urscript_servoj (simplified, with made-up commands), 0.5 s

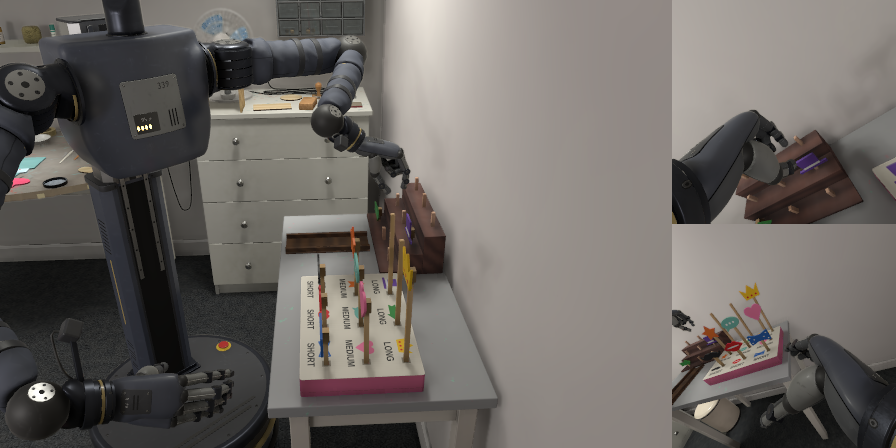R joints 41 44 -54 59 140 -65 -33, 545 -211 126, -39 80 -46, 88 47 8, 96, tips 15 -12 123, 21 106 124, 4 106 125, -13 107 122, -28 104 102. L joints 89 80 -113 136 21 -93 113, 433 409 219, 20 21 -96, -64 -71 -29, 12, tips 15 -28 124, 15 -66 125, 7 -44 74, -10 -40 66, -22 -39 60. Torso joints 676. Base. Camera 1164 -497 719, -64 62 -46, 70 71 -1
right: servoj([0.7186, 0.7745, -0.9383, 1.0246, 2.4398, -1.1350, -0.5744])
right: rq_move(0)
right: set_thumb([0.015, -0.012, 0.123])
right: set_index([0.021, 0.106, 0.124])
right: set_middle([0.004, 0.106, 0.125])
right: set_ring([-0.013, 0.107, 0.122])
right: set_little([-0.028, 0.104, 0.102])
left: servoj([1.5478, 1.3922, -1.9654, 2.3737, 0.3733, -1.6299, 1.9771])
left: rq_move(224)
left: set_thumb([0.015, -0.028, 0.124])
left: set_index([0.015, -0.066, 0.125])
left: set_middle([0.007, -0.044, 0.074])
left: set_ring([-0.010, -0.040, 0.066])
left: set_little([-0.022, -0.039, 0.060])
set_torso([0.676])
set_base([0.000, 0.000, 0.0000])

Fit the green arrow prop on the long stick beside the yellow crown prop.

right: servoj([0.7200, 0.7777, -0.9385, 1.0304, 2.4394, -1.1332, -0.5699])
left: servoj([1.3693, 1.7494, -2.0916, 2.3889, 0.0133, -1.3232, 2.0145])
left: rq_move(225)
left: set_index([0.015, -0.065, 0.125])
left: set_middle([0.007, -0.043, 0.074])
left: set_little([-0.021, -0.039, 0.060])
set_torso([0.674])
